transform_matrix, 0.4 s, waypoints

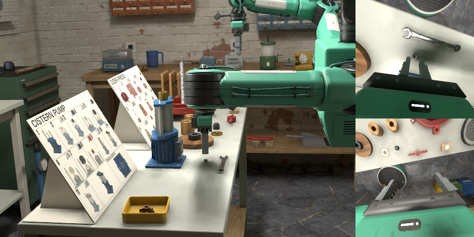R 431 -546 322, 0 0 -100, 0 -100 0, 110. L 510 -3 44, 1 0 -100, -12 99 0, 24. Base. Camera 294 1576 521, 19 -96 -23, -98 -18 -4
right matrix: 1.000 0.000 -0.002 0.431 0.000 -1.000 0.002 -0.546 -0.002 -0.002 -1.000 0.322; gripper: 0.110
left matrix: -0.993 -0.118 0.009 0.510 -0.118 0.993 0.005 -0.003 -0.010 0.004 -1.000 0.044; gripper: 0.024
base: 0.000 0.000 0.000

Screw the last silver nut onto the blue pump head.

right matrix: 1.000 0.000 -0.002 0.431 0.000 -1.000 0.001 -0.546 -0.002 -0.001 -1.000 0.321
left matrix: -0.994 -0.112 0.004 0.511 -0.112 0.994 0.003 -0.003 -0.005 0.002 -1.000 0.013
